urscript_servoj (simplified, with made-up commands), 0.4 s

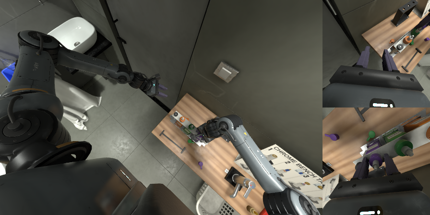R joints 59 24 -88 87 -77 -27 168, 426 -98 1038, 0 0 -100, 33 95 0, 46. L joints 67 69 -111 109 -6 -2 -116, 468 239 1114, 47 -57 -67, -77 -64 0, 38. Torso joints 710. Base. Camera 200 34 1814, 24 21 -95, 66 -76 0
right: servoj([1.0352, 0.4157, -1.5408, 1.5146, -1.3382, -0.4711, 2.9387])
right: rq_move(131)
left: servoj([1.1666, 1.2123, -1.9366, 1.9003, -0.0971, -0.0351, -2.0219])
left: rq_move(151)
set_torso([0.710])
set_base([0.000, 0.000, 0.0000])

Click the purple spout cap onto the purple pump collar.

right: servoj([1.0883, 0.4210, -1.5878, 1.5500, -1.3350, -0.4300, 2.7642])
left: servoj([1.1695, 1.2145, -1.9356, 1.9035, -0.1003, -0.0358, -2.0205])
set_torso([0.708])
set_base([0.000, 0.000, 0.0003])
